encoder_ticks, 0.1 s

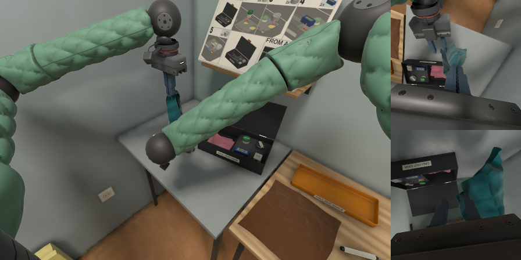R joints 110 -8 -120 115 -134 91 -45, 627 241 209, 86 -3 -50, 4 100 0, 33. L joints 88 61 -70 121 98 -106 42, 637 307 386, 0 0 -100, 33 94 0, 3. Torso joints 705. Base. Head 20 39. Camera 144 37 675, 72 27 -64, 35 -94 0
3296,1957,685,3355,520,3086,1538,33,3050,2745,1251,3426,3167,837,2522,3,705,0,0,2048,2279,2490

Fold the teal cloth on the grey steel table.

3296,1958,685,3356,520,3086,1537,33,3050,2745,1251,3426,3167,837,2522,5,705,0,0,2048,2280,2489
